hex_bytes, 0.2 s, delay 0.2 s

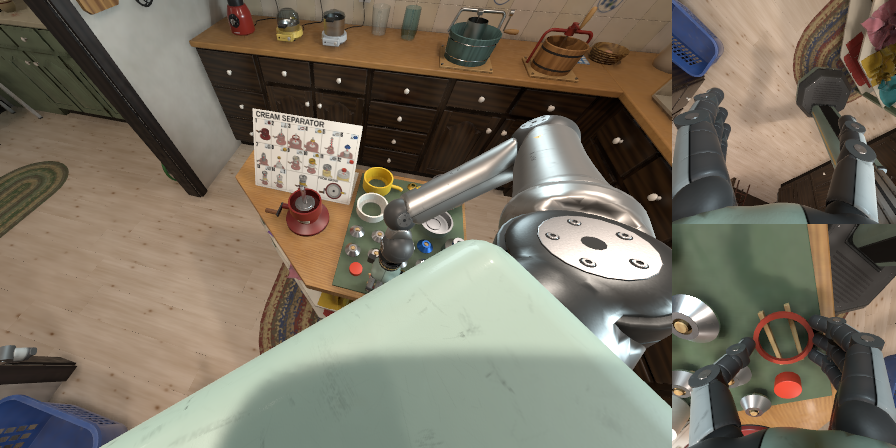R 145 708 240, 1 100 0, -46 0 -89, 67, tips 0 -43 145, 23 36 146, 0 41 147, -23 36 146. L -526 376 -20, 0 100 0, 88 0 48, 126, tips 0 76 145, 23 -74 147, 0 -74 147, -23 -74 147. Base. Head -29 57. Camera 740, 0 84 54, 100 0 0

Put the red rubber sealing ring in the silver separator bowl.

7587C869480080080096E8007EB802800800800800800800800800800800800800800800800000800800800800800800800800800800800800800800800800800
